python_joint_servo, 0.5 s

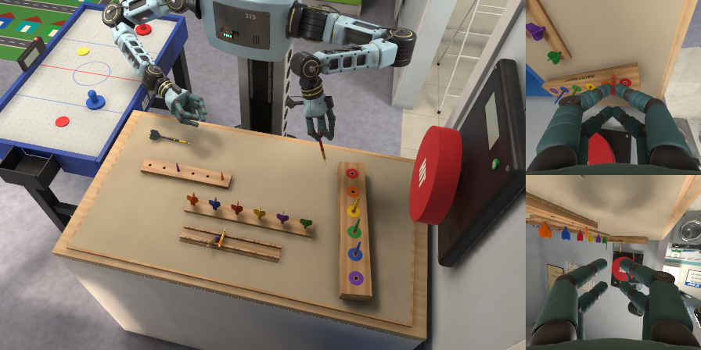R joints 16 68 -47 131 -57 16 15, 392 -50 121, 34 91 -22, -94 33 -9, 16, tips 19 -16 131, 19 16 131, -19 16 131, -19 -16 131. L joints 122 79 -109 131 77 -106 43, 399 370 204, 20 40 -89, -98 9 -18, 0, tips 19 8 131, 19 -9 131, -19 -6 130, -19 4 130. Torso joints 644. Base. Camera 1232 481 1142, -55 -20 -81, -34 94 0
right.servo_j([0.285, 1.194, -0.818, 2.279, -1.001, 0.280, 0.257])
right.gripper.move(0.016)
right.move_thumb(0.019, -0.016, 0.131)
right.move_index(0.019, 0.016, 0.131)
right.move_middle(-0.019, 0.016, 0.131)
right.move_ring(-0.019, -0.016, 0.131)
left.servo_j([2.122, 1.378, -1.896, 2.279, 1.350, -1.846, 0.755])
left.gripper.move(0.000)
left.move_thumb(0.019, 0.008, 0.131)
left.move_index(0.019, -0.009, 0.131)
left.move_middle(-0.019, -0.006, 0.130)
left.move_ring(-0.019, 0.004, 0.130)
torso.move(0.644)
base.move(0.000, 0.000, 0.000)

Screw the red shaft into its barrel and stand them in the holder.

right.move_thumb(0.018, -0.016, 0.131)
right.move_index(0.019, 0.017, 0.132)
left.servo_j([2.053, 1.564, -1.820, 2.228, 1.347, -1.833, 1.704])
left.move_thumb(0.019, -0.006, 0.124)
left.move_index(0.019, 0.015, 0.117)
left.move_middle(-0.019, 0.014, 0.119)
left.move_ring(-0.019, -0.015, 0.119)
